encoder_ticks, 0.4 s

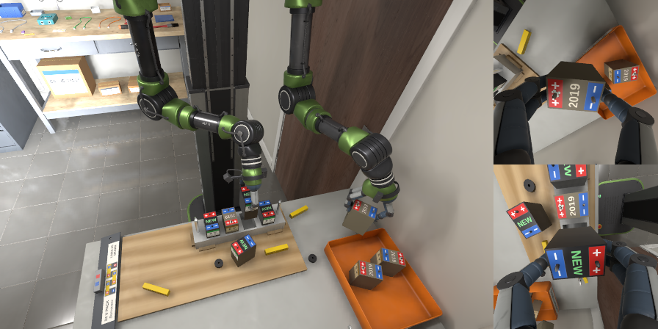R joints -45 -9 108 -29 -72 -132, 382 7 206, 0 -1 -100, -100 1 0, 63, tips 0 -39 145, 12 41 147, -12 41 147. L joints 9 5 99 -22 -71 -145, 538 334 235, 0 -1 -100, 73 69 -1, 63, tips 0 38 145, 12 -41 147, -12 -41 147. Torso joints 844. Base. Camera 852 -163 901, -65 21 -73, 27 96 4
1535,1949,3282,1715,1227,541,63,0,-39,145,12,41,147,-12,41,147,2153,2101,3177,1800,1243,402,63,0,38,145,12,-41,147,-12,-41,147,844,0,0,2048

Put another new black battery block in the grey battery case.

1534,1949,3189,1701,1313,589,48,0,6,126,12,2,136,-12,2,136,2251,2232,2866,1731,1391,539,48,0,-6,127,12,-3,136,-12,-2,136,845,0,0,2048
